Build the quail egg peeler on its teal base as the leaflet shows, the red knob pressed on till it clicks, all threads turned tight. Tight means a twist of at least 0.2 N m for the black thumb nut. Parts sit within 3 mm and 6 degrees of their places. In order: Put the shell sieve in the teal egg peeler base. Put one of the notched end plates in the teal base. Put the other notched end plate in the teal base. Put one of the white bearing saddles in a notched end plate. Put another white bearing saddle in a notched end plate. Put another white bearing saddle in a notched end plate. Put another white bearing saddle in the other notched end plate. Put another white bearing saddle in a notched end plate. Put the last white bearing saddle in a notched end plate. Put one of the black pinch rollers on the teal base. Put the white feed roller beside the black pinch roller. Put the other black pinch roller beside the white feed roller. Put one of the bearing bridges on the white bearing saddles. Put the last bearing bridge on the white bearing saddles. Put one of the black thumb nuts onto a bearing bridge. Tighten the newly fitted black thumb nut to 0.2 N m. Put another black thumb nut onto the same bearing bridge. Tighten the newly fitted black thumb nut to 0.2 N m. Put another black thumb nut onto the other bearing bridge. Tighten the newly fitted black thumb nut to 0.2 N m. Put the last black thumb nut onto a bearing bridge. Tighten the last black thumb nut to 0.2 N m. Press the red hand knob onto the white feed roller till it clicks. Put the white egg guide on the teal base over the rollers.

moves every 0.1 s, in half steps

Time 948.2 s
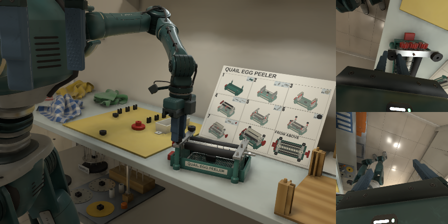C517 R472517340500600500485500401110e402475317 L512587482499600500562500578025e491504548

L497502499498604501500
L499502498498566501500
hold
hold
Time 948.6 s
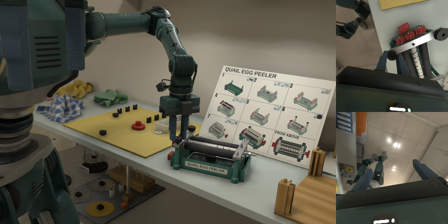C517 R472517340500600500485500401110e402475317 L512587482499600500587501549025e491504548

hold
L497502499500456500510e501496497
L497502499500410500500
L499502498500390500500
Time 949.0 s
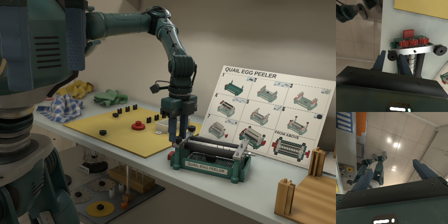C517 R473517340500600500485500401110e402475317 L511588482499600500559500580035e491504547

L500500500500390500500e499502503
L501500502500390500500
L500500500500390500500
L500500500500388500500e500500500
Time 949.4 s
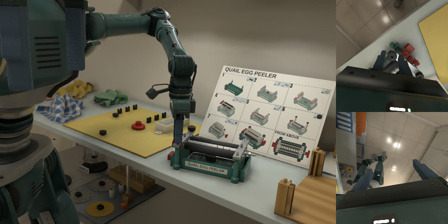C517 R473517340500600500485500401110e402475317 L511588482499600500481500598035e490505548

L500500500501390502500
L500500500500390500500
L500500500500390500500e499504503
L500500500500390500500
